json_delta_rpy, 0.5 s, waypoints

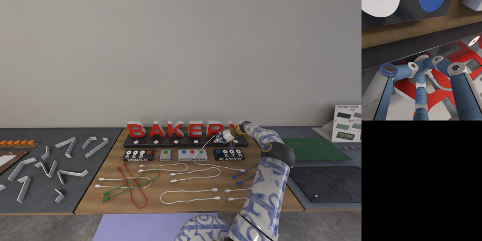R 689 -147 56, 36 48 -80, 37 71 60, 2, tips 0 -3 141, 11 5 145, -11 5 144. Base. Camera 26 149 716, 82 -2 -58, -2 -100 0

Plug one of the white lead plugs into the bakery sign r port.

{"arm": {"position": {"x": 0.8, "y": 1.6, "z": 2.9}, "rotation": {"roll": -0.2, "pitch": 0.4, "yaw": 0.0}, "grip": 0.00, "thumb": {"thumb_x": 0.0, "thumb_y": 0.0, "thumb_z": -0.6}, "index": {"index_x": -3.8, "index_y": -4.2, "index_z": -2.0}, "middle": {"middle_x": 4.1, "middle_y": -3.3, "middle_z": -2.4}}, "base": {"forward": 0.3, "left": 0.0, "turn_left": 0.0}}
